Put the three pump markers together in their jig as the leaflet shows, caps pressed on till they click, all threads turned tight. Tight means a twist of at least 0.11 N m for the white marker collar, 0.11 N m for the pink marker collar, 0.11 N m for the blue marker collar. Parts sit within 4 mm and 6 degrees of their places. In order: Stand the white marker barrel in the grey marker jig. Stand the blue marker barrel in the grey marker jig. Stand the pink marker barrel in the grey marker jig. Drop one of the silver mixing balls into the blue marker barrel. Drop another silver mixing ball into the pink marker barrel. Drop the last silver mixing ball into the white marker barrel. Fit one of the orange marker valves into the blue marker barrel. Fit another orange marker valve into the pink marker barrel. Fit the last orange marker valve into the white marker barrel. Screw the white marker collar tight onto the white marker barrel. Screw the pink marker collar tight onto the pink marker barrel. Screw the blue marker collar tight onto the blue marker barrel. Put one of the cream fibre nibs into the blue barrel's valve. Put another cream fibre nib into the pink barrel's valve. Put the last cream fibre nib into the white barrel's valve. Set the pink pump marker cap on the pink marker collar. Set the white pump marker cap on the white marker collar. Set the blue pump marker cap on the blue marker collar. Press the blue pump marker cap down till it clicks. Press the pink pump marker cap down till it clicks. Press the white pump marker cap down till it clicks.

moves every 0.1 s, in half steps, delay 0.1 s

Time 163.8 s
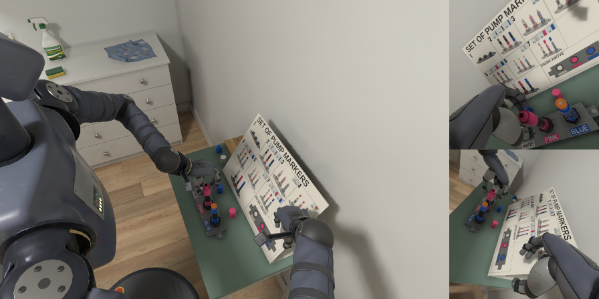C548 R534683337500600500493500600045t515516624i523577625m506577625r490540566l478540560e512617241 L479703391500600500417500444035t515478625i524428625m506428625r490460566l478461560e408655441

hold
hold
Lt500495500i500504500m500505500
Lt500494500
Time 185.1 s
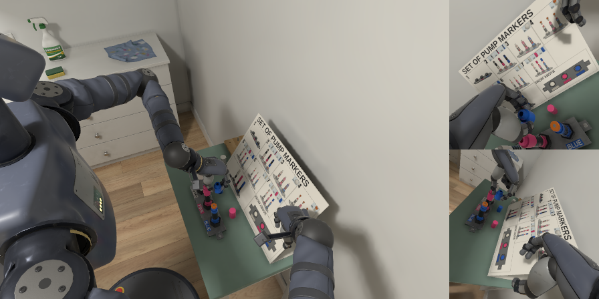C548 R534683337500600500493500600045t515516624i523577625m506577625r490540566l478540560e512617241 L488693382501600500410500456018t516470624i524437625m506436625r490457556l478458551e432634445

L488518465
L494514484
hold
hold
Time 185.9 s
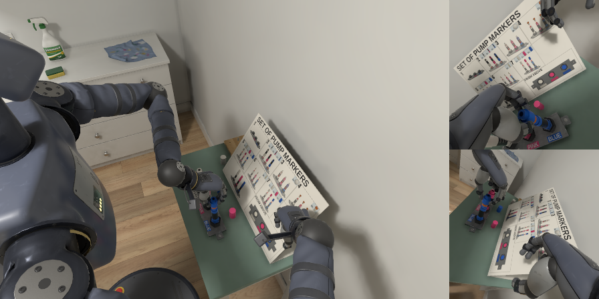C548 R534683337500600500493500600045t515516624i523577625m506577625r490540566l478540560e512617241 L485697373500600500411500455018t516470624i524437625m506437625r490457556l478458551e437640438

L500510500
L500510500
L500510500
L500510500
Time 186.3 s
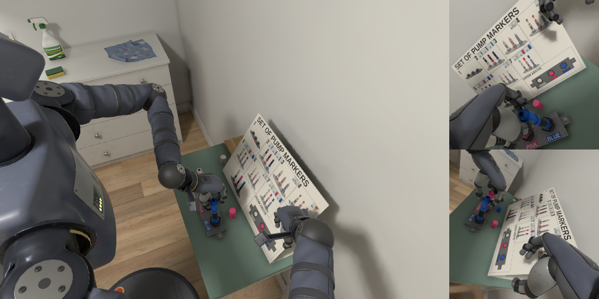C548 R534683337500600500493500600045t515516624i523577625m506577625r490540566l478540560e512617241 L485699373500600500411500455018t516470624i524437625m506437625r490457556l478458551e437641438

L499508498
L500508500
L500508500
L498506501
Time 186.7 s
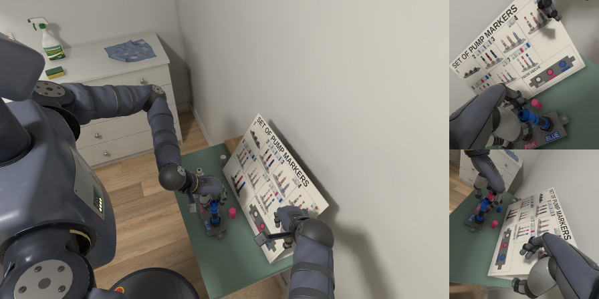C548 R534683337500600500493500600045t515516624i523577625m506577625r490540566l478540560e512617241 L485701373500600500411500455018t516470624i524437625m506437625r490457556l478458551e436642438

hold
hold
hold
L500502500t501483495i498509498
Lt502479494i498510497m500509497e486520496
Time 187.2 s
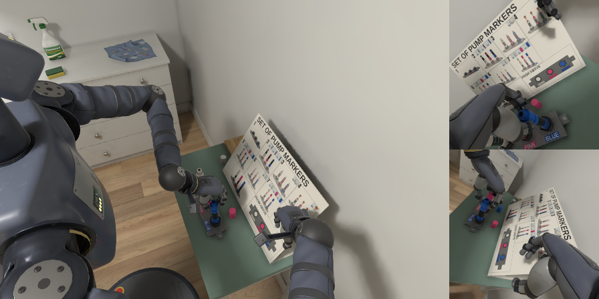C548 R534683337500600500493500600045t515516624i523577625m506577625r490540566l478540560e512617241 L485702373500600500411500455018t516470624i524437625m506437625r490457556l478458551e436642438

Lt502479493e467544492
Li498511496m500510496e456556488
Le453558482
Le453556479
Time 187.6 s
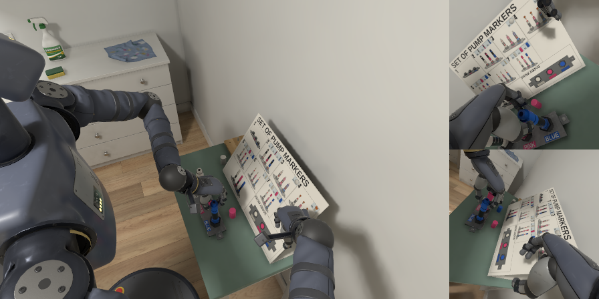C548 R534683337500600500493500600045t515516624i523577625m506577625r490540566l478540560e512617241 L485702373500600500411500455018t516470624i524437625m506436625r490457556l478458551e431650436

Le454554474
Le454552471
Le454550465
L498502501500506500500e459538474
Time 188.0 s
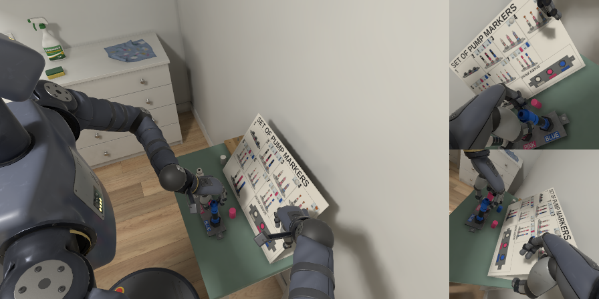C548 R534683337500600500493500600045t515516624i523577625m506577625r490540566l478540560e512617241 L485702373500600500411500455018t516470624i524437625m507437625r490457556l478458551e421661431

L498502501500524500500e470508505
L498504501500548500500
L500504503500578500500
L498504501500602500500e480422581
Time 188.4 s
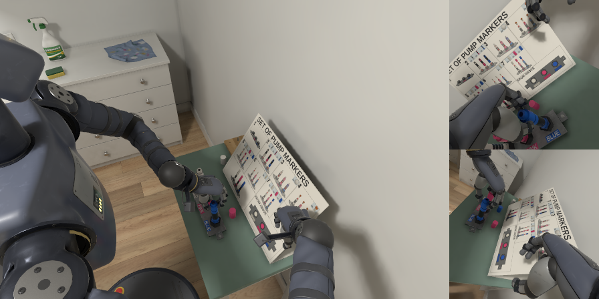C548 R534683337500600500493500600045t515516624i523577625m506577625r490540566l478540560e512617241 L485702373500600500404500472018t516470624i524437625m507437625r490457556l478458551e414664432

L497504503500610500500
L498504504498606501500
L500504503498598501500
L500504503498592501500e549414532
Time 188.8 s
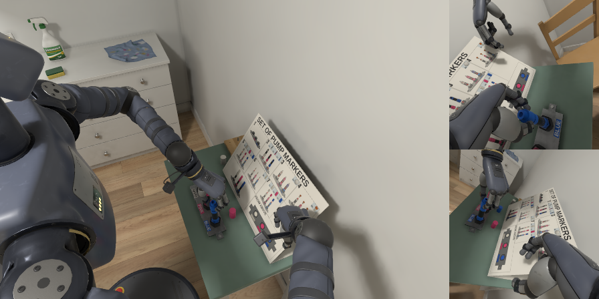C548 R534683337501600500493500600045t515516624i523577625m506577625r490540566l478540560e512617241 L485702373500600501412499548018t516470624i524437625m507437625r490457556l478458551e413646447

L500504503498584501500
L501504504498578501500
L501504504498578501500
L500502503498586501500
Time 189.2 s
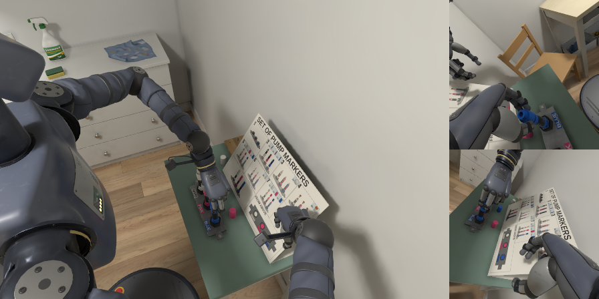C548 R534683337500600500493500600045t515516624i523577625m506577625r490540566l478540560e512617241 L485702373500600501458499591018t516470624i524437625m507437625r490457556l478458551e424632450

L500502503498594501500
L501504502498602501500e573502456
L503504500500608500500
L502502499501612502500
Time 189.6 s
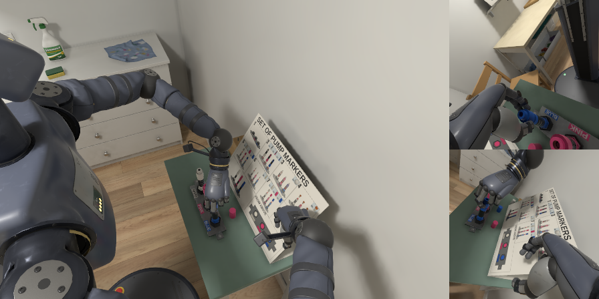C548 R534683337501600500493500600045t515516624i523577625m506577625r490540566l478540560e512617241 L485702374500600500526500597018t516470624i524437625m507437625r490457556l478458551e436632444

L500502500501612502500e580492431
L501502502500610500500
L500502500501610502500e569476430
L500502500503612500500
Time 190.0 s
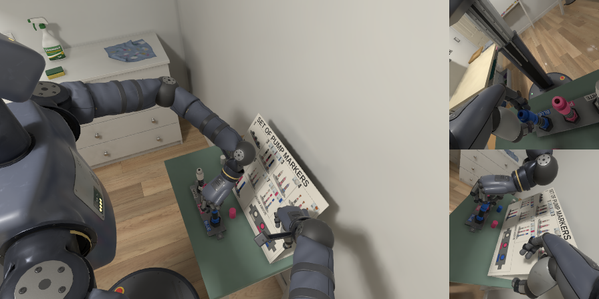C548 R534683337500600500493500600045t515516624i523577625m506577625r490540566l478540560e512617241 L485702373501600499588500547018t516470624i524437625m507437625r490457556l478458551e452631430

L503502500503612500500e549476440
L502502499501596502500
L500502500501574502500
L500502500500546500500t501479493m499509497
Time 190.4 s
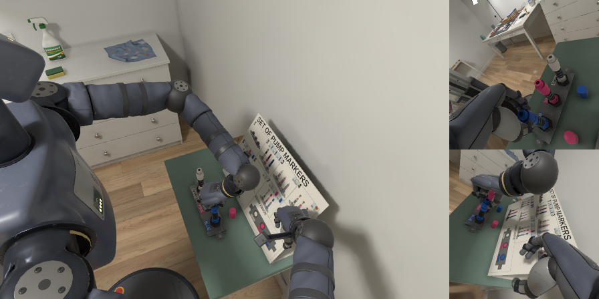C548 R534683337500600500493500600045t515516624i523577625m506577625r490540566l478540560e512617241 L486702373500600500595500470018t516470624i524437625m507437625r490457556l478458551e463626418

hold
hold
hold
Lt502481494i499509497m500508497
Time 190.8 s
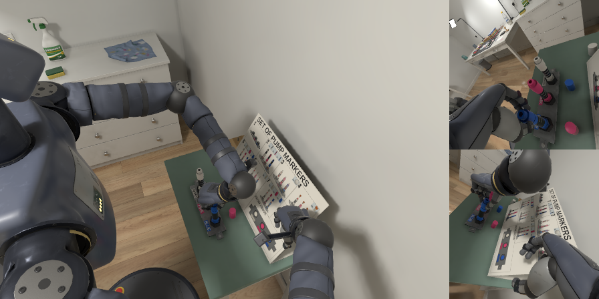C548 R534683337500600500493500600045t515516624i523577625m506577625r490540566l478540560e512617241 L486702373500600500587500451017t515470624i524437625m506437625r490457556l478458551e464625416

L498502501500496500500t501491498i499504499m500504499
L498502501500488500500t500501500i500499500m500499500
L498502501500472500500t500502500i500498500m500498500e495502507
L498502501500438500500t500503500i500497500m500497500
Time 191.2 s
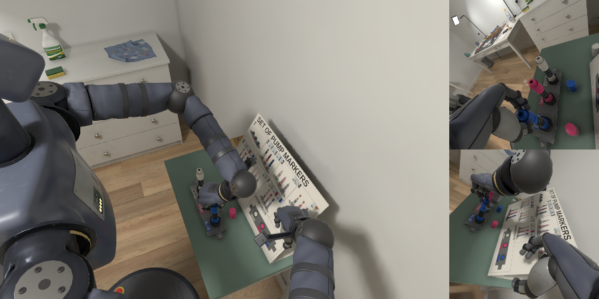C548 R534683337500600500493500600045t515516624i523577625m506577625r490540566l478540560e512617241 L485702373500600500590500457020t514471625i524436625m506435625r490457556l478458551e464625416

L498500501500406500500t501503500i500496500m500496500
L498500501500392500500t501506500i500494500m500494500r500502502l500501501e459518554
L498498501500390500500r500501504l501502505
L497498500500390500500l500501504e439512568
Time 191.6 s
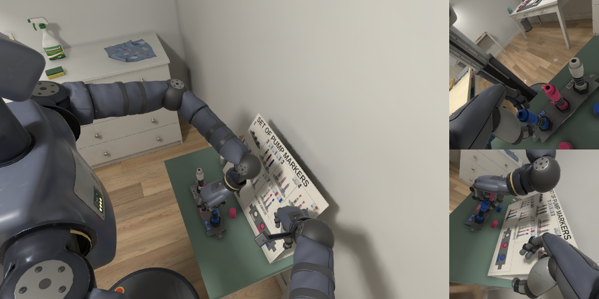C548 R534683337500600500493500600045t515516624i523577625m506577625r490540566l478540560e512617241 L485702373500600500597500525031t515476625i524430625m506430625r490459557l478459551e458628423

L497498500500388500500t500501500r500501506l500500504
L499498498499388498500i500499500l501501504e424504571
L499498498499390498500r500501505l501501504
L500498500499392498500r500500502
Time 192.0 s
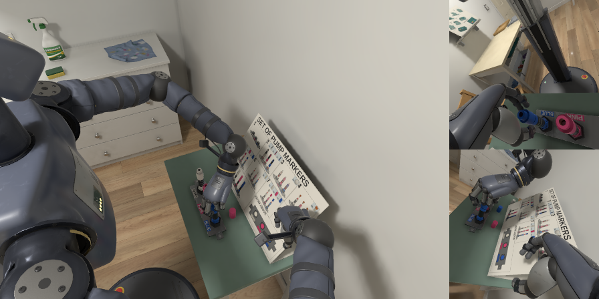C548 R534683337500600500493500600045t515516624i523577625m506577625r490540566l478540560e512617241 L485702373500600501545499589035t515478625i524428625m506428625r490460564l479461557e444630438

L500500500499396498500r500500501e430490550
L499498498500406497500r500500501l500500501
L500498497499418498500e451496526
L499498496499422498500e442534513
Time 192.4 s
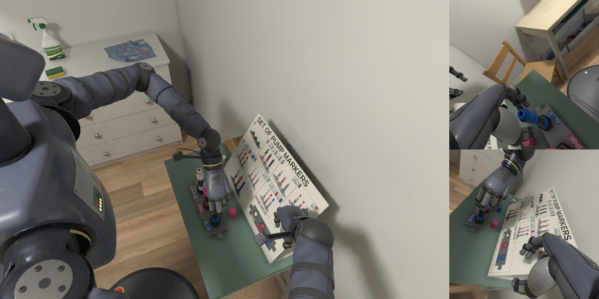C548 R534683337500600500493500600045t515516624i523577625m506577625r490540566l478540560e512617241 L485702373500600501473499596035t515478625i524428625m506428625r490460566l478461559e429628449

L499500496500422500500e429574497
L500500500500418500500e428594480
L501500504500414500500
L500500503502406499500
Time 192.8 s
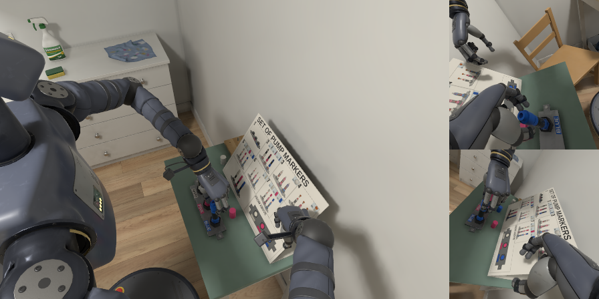C548 R534683337500600500493500600045t515516624i523577625m506577625r490540566l478540560e512617241 L485702373499600500423499564035t515478625i524428625m506428625r490460566l478461560e416642449

L503500500502400499500
L503500500502394499500
L502500499503394500500
L500500500503410500500
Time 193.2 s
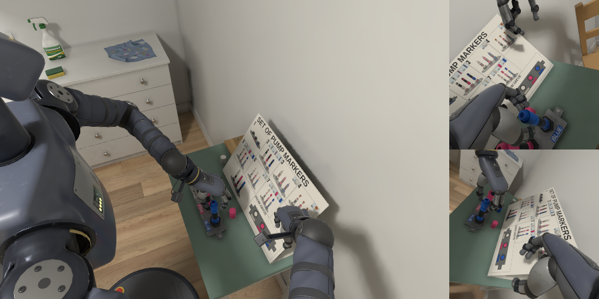C548 R534683337500600500493500600045t515516624i523577625m506577625r490540566l478540560e512617241 L486702373500600499400500493035t515478625i524428625m506428625r490460566l478461560e410658438

L499500498501434502500
L499502498501466502500
hold
hold
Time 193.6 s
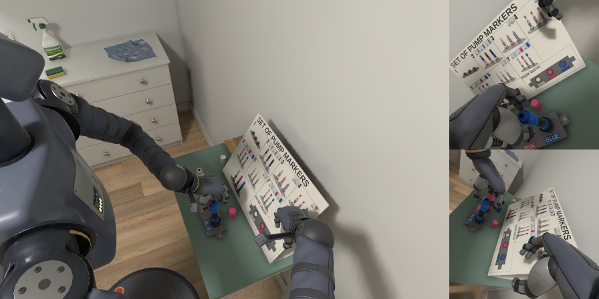C548 R534683337500600500493500600045t515516624i523577625m506577625r490540566l478540560e512617241 L486702373500600500411500455035t515478625i524428625m506428625r490460566l478461560e413669425

L498500501500500500500
hold
Lt500494500i500504500m501505500
hold
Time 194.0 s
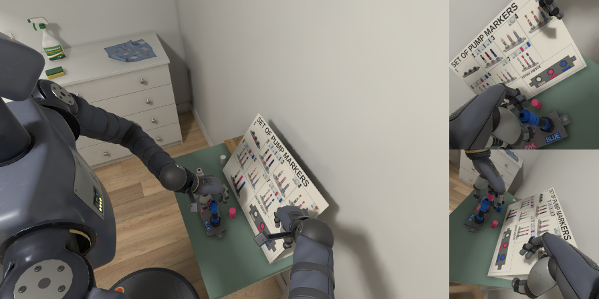C548 R534683337500600500493500600045t515516624i523577625m506577625r490540566l478540560e512617241 L485702374500600500411500454034t515478625i524428625m506428625r490460566l478461560e413669425

Lt500495500i500504500m500505500
Lt500495500i500504500m500505500
Lt500495500i500504500m500505500
Li500504500m500505500
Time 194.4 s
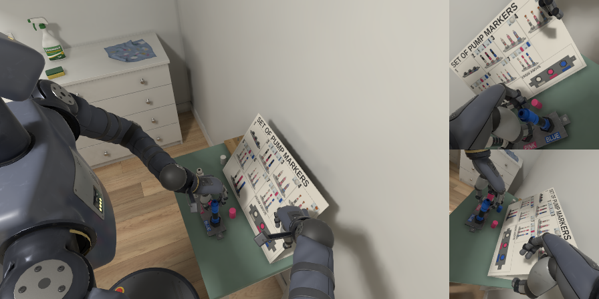C548 R534683337500600500493500600045t515516624i523577625m506577625r490540566l478540560e512617241 L485702373500600500411500455022t515471625i524434625m506435626r490460566l478461560e413669425

Lt500498499i500501500m500502499
Lt500490497i499503499m500505498r500500498l501500499
Lt501481494i499507498m499508496r500500497l501500497
Lt502477492i498510497m499510495r500500497
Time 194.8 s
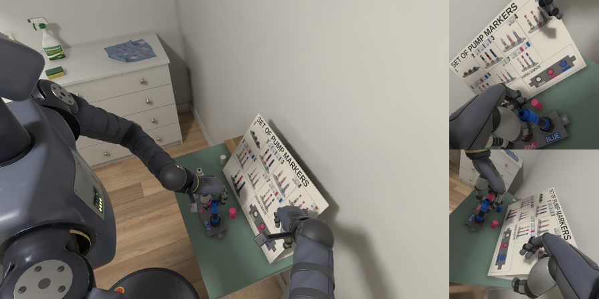C548 R534683337500600500493500600045t515516624i523577625m506577625r490540566l478540560e512617241 L485702373500600500411500455019t515470624i524435625m507436626r490460565l479461559e413669425

L499500498500504500500t502479493r500500497l501500497
L499500498500520500500i498511497m500510496r500500497
L502498499500542500500r500500497l501500498e494470542
L501500502500572500500r500500497l500500498
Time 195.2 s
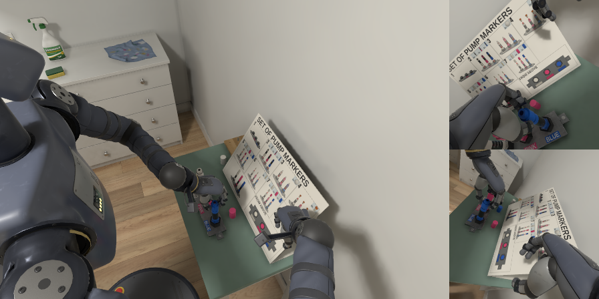C548 R534683337500600500493500600045t515516624i523577625m506577625r490540566l478540560e512617241 L485702373500600500406500465017t515469624i523435625m506437625r490460562l479461556e413668426

L500500500500598500500
L497500500500608500500t501479493r500499497l500500498
L497500500498608501500e513412568
L500500500498602501500
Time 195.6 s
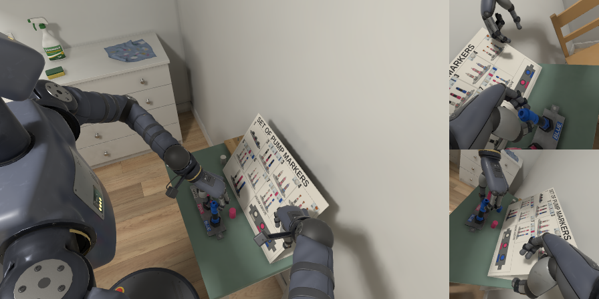C548 R534683337501600500493500600045t515516624i523577625m506577625r490540566l478540560e512617241 L485702373500600501406499535017t516469624i523435625m506437625r490460558l479461553e410655441

L500500500497596500500t500479493r500499499l500499499e547414536
L500500500497588500500e565408523
L501500504498580501500
L500500503500578500500r499499499l500499499
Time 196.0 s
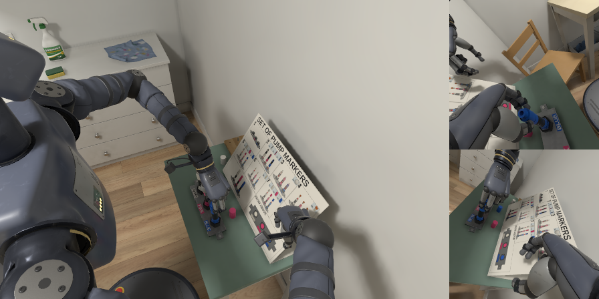C548 R534683337500600500493500600045t515516624i523577625m506577625r490540566l478540560e512617241 L485702373500600501451499587017t516469624i523435625m506437625r490459557l478460552e421636450

L499500498498586501500
L499500498498596501500t499485495i499507498m500506498r500499499l500499499
L500500500500604500500t499484495i499508498m500507498r500499499e574500455
L500500500500608500500t500482494i499509497m500508497
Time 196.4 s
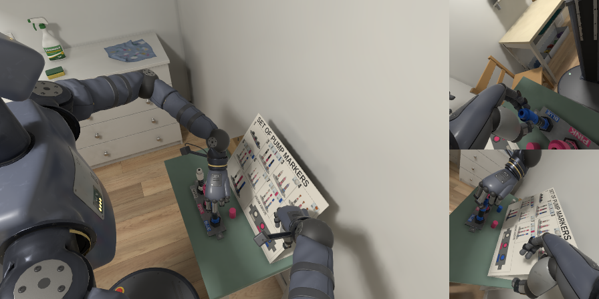C548 R534683337501600500493500600045t515516624i523577625m506577625r490540566l478540560e512617241 L485702373500600500516500599018t516469624i523435625m506437625r490458556l478459551e432633446

L500500500500610500500t500480493i499510497m500510496
L499500498500610500500t500479493e577494434
L497500500503610500500
L498500501503610500500e565482434
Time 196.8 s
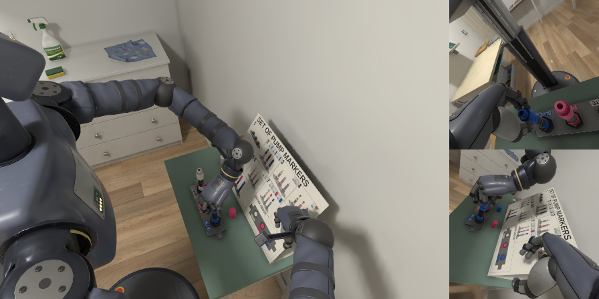C548 R534683337500600500493500600045t515516624i523577625m506577625r490540566l478540560e512617241 L485702373500600499584500555017t515469624i524435625m507437625r490457556l478458551e449632433

L501500502502610499500
L501500502500608500500
L500500503501594502500e533478459
L498500501502574499500
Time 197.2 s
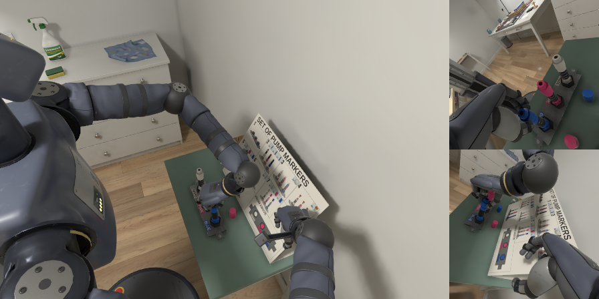C548 R534683337500600500493500600045t515516624i523577625m506577625r490540566l478540560e512617241 L485702373500600500597500477017t515469624i524435625m507437625r490457556l478458551e460629420

L500500500502546499500
hold
L500500500500502500500
hold
